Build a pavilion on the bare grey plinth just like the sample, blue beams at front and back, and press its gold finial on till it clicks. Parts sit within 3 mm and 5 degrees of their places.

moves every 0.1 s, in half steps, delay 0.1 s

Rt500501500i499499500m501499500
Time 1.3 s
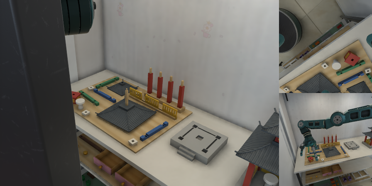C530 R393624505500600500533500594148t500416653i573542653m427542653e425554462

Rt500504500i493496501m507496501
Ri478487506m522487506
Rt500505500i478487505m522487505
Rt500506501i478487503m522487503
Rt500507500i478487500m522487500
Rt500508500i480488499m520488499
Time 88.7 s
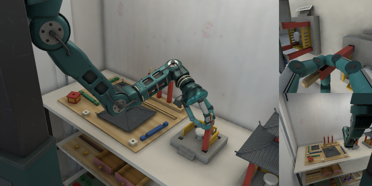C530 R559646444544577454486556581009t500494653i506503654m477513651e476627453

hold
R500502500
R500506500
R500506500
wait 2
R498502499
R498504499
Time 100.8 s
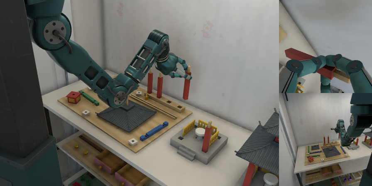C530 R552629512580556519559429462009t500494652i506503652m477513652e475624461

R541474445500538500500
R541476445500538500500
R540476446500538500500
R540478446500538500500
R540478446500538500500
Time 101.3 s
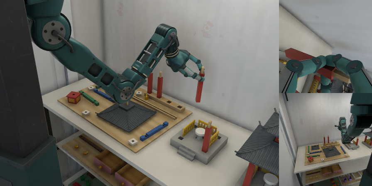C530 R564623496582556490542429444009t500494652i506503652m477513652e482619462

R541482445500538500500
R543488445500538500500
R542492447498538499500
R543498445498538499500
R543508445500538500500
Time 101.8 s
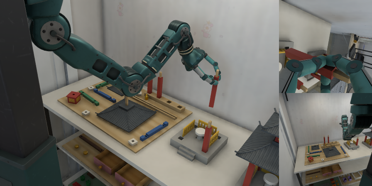C530 R575620480573556461519429433009t500494652i506503652m477513652e490612462

R540528446500538500500
R538550452500534500500
R526578466501524498500
R513596482501512498500
R504588493
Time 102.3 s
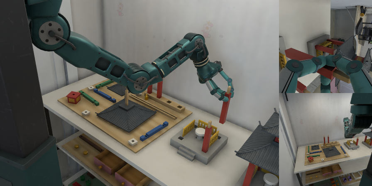C530 R583636469560556443501429430009t500494652i506503652m477513652e493610460

R501566498
R499536502
hold
hold
hold
R492504498499498502500
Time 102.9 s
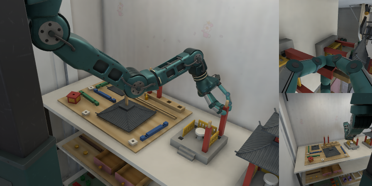C530 R584645469561556444501429430009t500494652i506503652m477513652e491612459

R487508498499496502500
R489510499
R496508500
R500506500
hold
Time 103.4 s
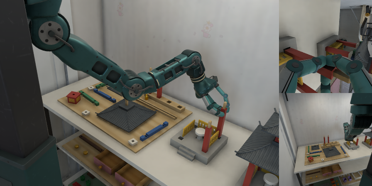C530 R582647468561557445503429430009t500494652i506503652m477513652e490615458

hold
hold
R498502499
R500504500
R500506500498500499500
R500508500
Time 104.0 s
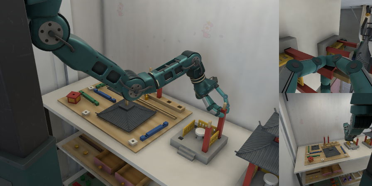C530 R582648468561557445503429430009t500494652i506503652m477513652e490615458

hold
hold
hold
R500516500
R500530500
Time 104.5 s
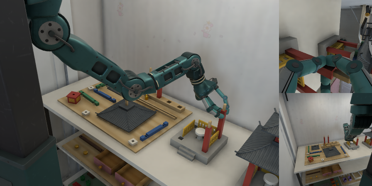C530 R582649468561556444502428431009t500494652i506503652m477513652e489615458

R500526500
R499514502
hold
hold
R500500500
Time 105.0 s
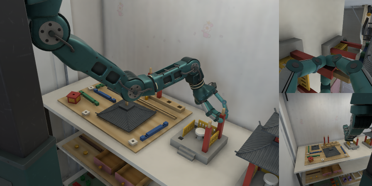C530 R582654469561556444502428431009t500494652i506503652m477513652e489616458

hold
Rm501499498
Rm494503499
hold
Rm495503499
Rm493504500
Rm496502501
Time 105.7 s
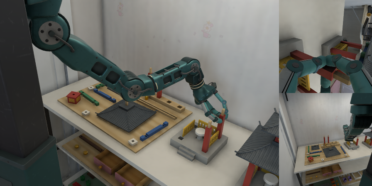C530 R582654469561556444502428431014t500494651i505503652m471517651e489615458

hold
Rm500500501
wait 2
R503500504
R504498504
R503484504
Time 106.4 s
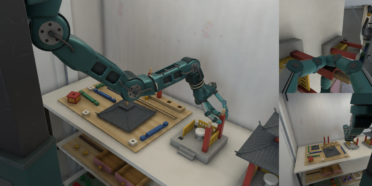C530 R582654469561556444502428431016t500494651i505503652m468519652e489615458

R501472503
R500460500
R500454500
R500452500
R499454502
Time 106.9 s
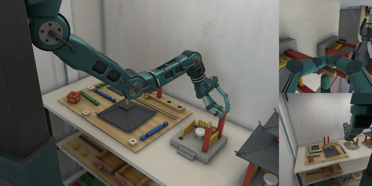C530 R582645469561556444503428431016t500494651i505503652m468519652e491613459

R487458512500492500500
R473464527500482500500
R457476541499474502500
R450486551500468500500
R445494555500466500500
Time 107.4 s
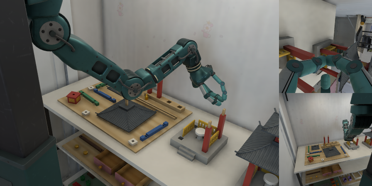C530 R577636475568556452511428431016t500494651i505503652m468519652e487616460

R445498555500466500500
R447500556500464500500
R446500554500464500500
R446500554500466500500
R446500554500466500500
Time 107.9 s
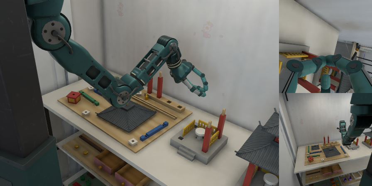C530 R563635491580556478533428439016t500494651i505503652m468519652e477624459

R448500555500464500500
R448500555499464502500
R447500556499464502500
R447500556500464500500
R448500555500464500500
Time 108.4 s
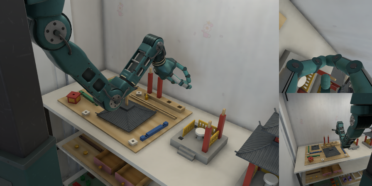C530 R548635506582556505552428453016t500494651i505503652m468519652e469628460

R449500553500466500500
R448500555502464501500
R447500556502464501500
R448500555500464500500
R448500555500464500500
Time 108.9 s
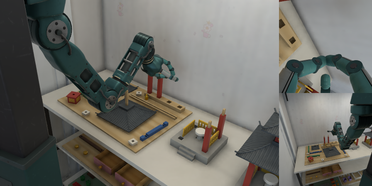C530 R532635524575556535565428475016t500494651i505503652m468519652e464630461

R448500555500464500500
R450502555500464500500
R454506551500468500500
R460512545500472500500
R474522529502482501500
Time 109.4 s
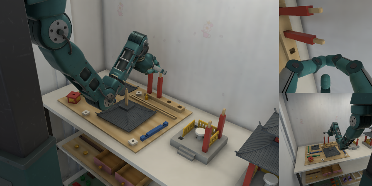C530 R519635538562556555569428495016t500494651i505503652m468519652e462629463

R489530513502492501500
R496522503499496502500
hold
R500498500500500500500
hold
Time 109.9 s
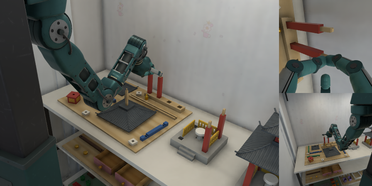C530 R516640542556556560570429501016t500494651i505503652m468519652e461630463

R502502501
R512510513
R521520524
R527526531501502498500
R528526530
R517528520
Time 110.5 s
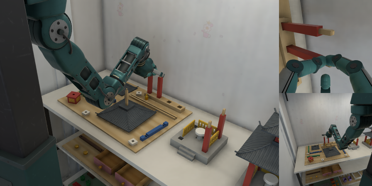C530 R520645547557556560570428500016t500494651i505503652m468519652e463628466

R506532505
R500536500
R501534498
R502524496
R504512496
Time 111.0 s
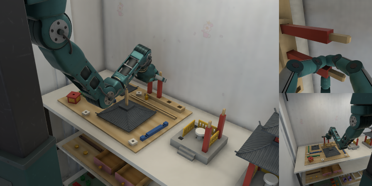C530 R522653549557556560569428500016t500494651i505503652m468519652e462629464

hold
hold
hold
Rt500501501i499499500m504498500
Rt500500501
Ri499500500
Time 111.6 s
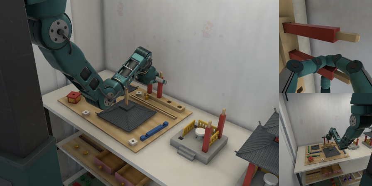C530 R522654548557556560569428500016t500493653i507504653m470518652e462629464

Rt500501499m504498500
hold
Rm503498500
Rm503498501
Rm503498501
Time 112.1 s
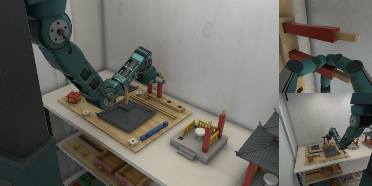C530 R522654548557555560569428500014t500492653i507504654m474515652e462629464

Rt500502500m501499500
Rt500506496i490494493m508495496
Rt500513492i481489487m517490492
Rt500518488i475486481m523487488
Rm521488489
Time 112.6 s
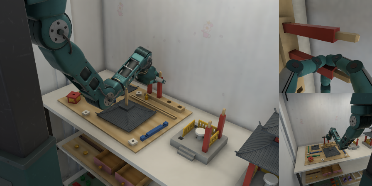C530 R522654548557556560569428500010t500494652i506503653m477513652e462629464

Rt500517490
hold
R500498500
R500486500
R500472500
R500462500
R501458498500502500500
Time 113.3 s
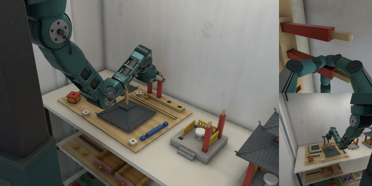C530 R522650548557556560569428500009t500494652i506503653m477513651e463628465

R505458489500508500500
R513460479500516500500
R522470469500526500500
R527478460500532500500
R529486456500536500500
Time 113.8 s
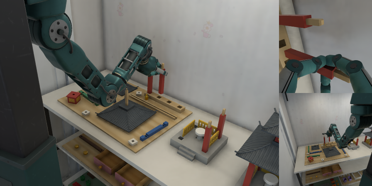C530 R526640543566556551569428490009t500494652i506503653m477513651e464627466

R530490454500536500500
R530492454500536500500
R529494456500536500500
R529494456500536500500
R531492455500536500500
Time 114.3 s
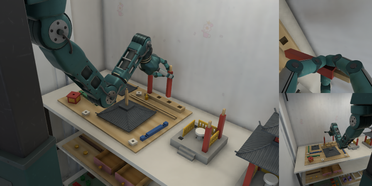C530 R535638530579556527562428468009t500494652i506503653m477513651e464628465

R530492457500536500500
R530492457500536500500
R529492456500536500500
R530494454500536500500
R531494455500536500500
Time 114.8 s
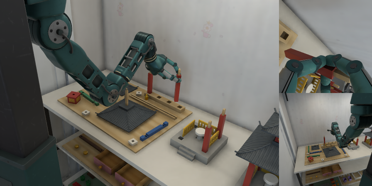C530 R542636518583556502549429450009t500494652i506503653m477513651e467626466

R531492455500536500500
R530492457500536500500
R530494457498536499500
R531492455500536500500
R531492455500536500500
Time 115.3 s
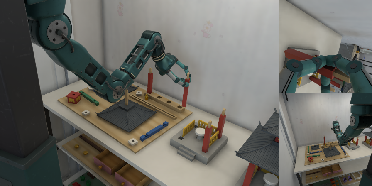C530 R551634504578556471528428436009t500494652i506503653m477513651e473622468

R533494456500536500500
R533494456500534500500
R530500459500532500500
R524506465500528500500
R516522477500518500500
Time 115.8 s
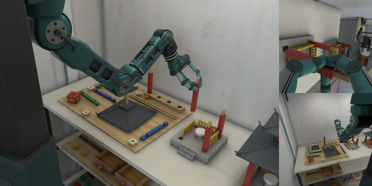C530 R560634491564556448506429430009t500494652i506503653m477513651e480616469

R508540488500508500500
R502552496
R498550499
R497532501
R499512502
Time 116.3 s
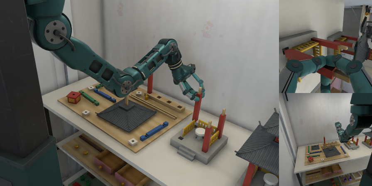C530 R561644489561556444502428430009t500494652i506503653m477513651e479618467

hold
hold
R500504491499498497500
R501508485
R502510487499498497500
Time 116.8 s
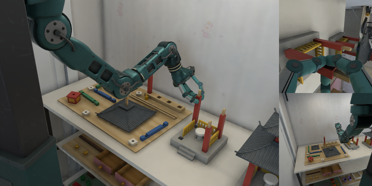C530 R561646488562555444502428430009t500494652i506503653m477513651e478620466

R502508496
R500506500
hold
R500500500
hold
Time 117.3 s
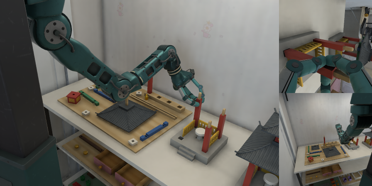C530 R562647487563555445501428431009t500494652i506503653m477513651e477621465

hold
R500500500499500502500
R500504500
R500506500
R498510499
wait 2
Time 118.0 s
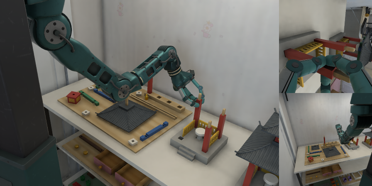C530 R562649487562555444502428431009t500494652i506503653m477513651e477621465

hold
R500516500498498499500
R500530500
R500528500
R499514502
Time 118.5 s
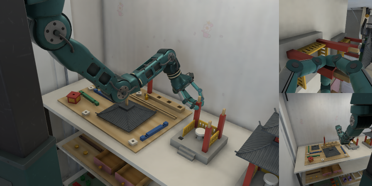C530 R562653487563554444502427431009t500494652i506503653m477513651e476622465

hold
R498502499
hold
R500500500
Rt500517490m501499498
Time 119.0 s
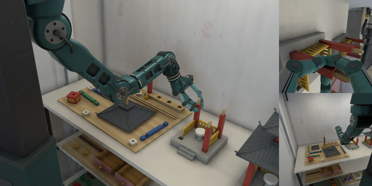C530 R561654487563554445502427431009t500494651i506503653m477513651e476622464

Rm495503499
hold
Rm495503498
Rm494504499
Rm494503501
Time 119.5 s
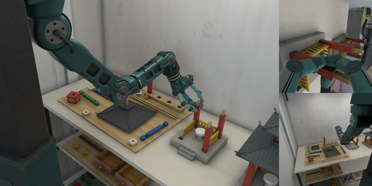C530 R561654487563554445502427431014t500494651i505503652m470517650e476622464

Rm497502502
Rm500500502
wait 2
R504500502
R504498504
R504486504
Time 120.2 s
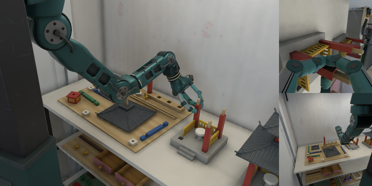C530 R562654487563554445502427431016t500494651i505503652m468518652e477621465

R501470503
R500458500
R500454500
R500454500
R498454504
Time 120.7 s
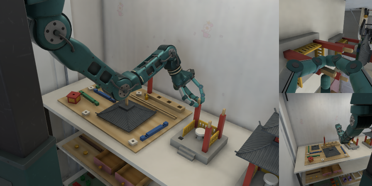C530 R562645488563554445502427431016t500494651i505503652m468518652e478619466

R488456514500492500500
R475462528500480500500
R460476540499472502500
R451486549499466502500
R448494555500462500500
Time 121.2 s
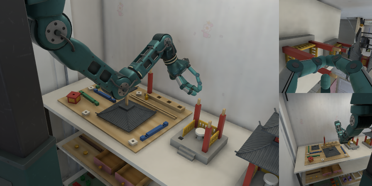C530 R556635495571555456514427433016t500494651i505503652m468518652e474621468

R448498555500462500500
R449500553500462500500
R449502553500462500500
R450500555500462500500
R451500554499462502500
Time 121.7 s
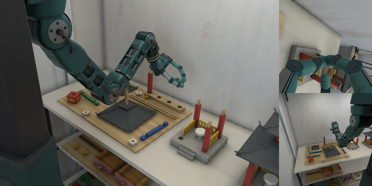C530 R542635510582555484537427442016t500494651i505503652m468518652e465627467

R449500553499464502500
R449500553500462500500
R451500554500462500500
R451500554499462502500
R451500554499462502500
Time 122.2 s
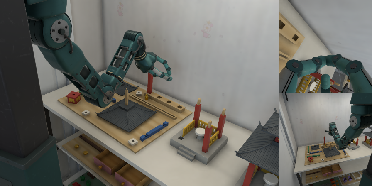C530 R528635526582555513555427459016t500494651i505503652m468518652e460629467

R453500555502462501500
R453500555502462501500
R451500554500462500500
R451500554499462502500
R453500555499462502500
